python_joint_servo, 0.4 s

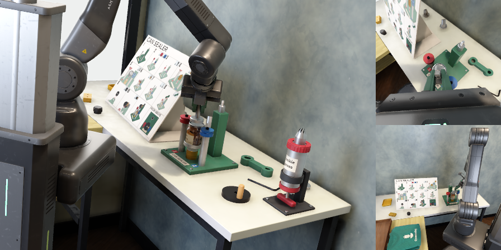R joints 69 28 104 50 51 69, 282 -331 185, 60 9 -79, 14 -99 0, 13. Torso joints 494. Base. Camera -1194 -546 642, 93 15 -33, 21 -97 14
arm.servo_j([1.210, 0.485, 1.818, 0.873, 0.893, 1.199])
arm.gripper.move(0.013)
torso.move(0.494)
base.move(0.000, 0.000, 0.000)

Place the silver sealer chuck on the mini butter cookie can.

arm.servo_j([1.173, 0.492, 1.812, 0.886, 0.866, 1.227])
arm.gripper.move(0.000)
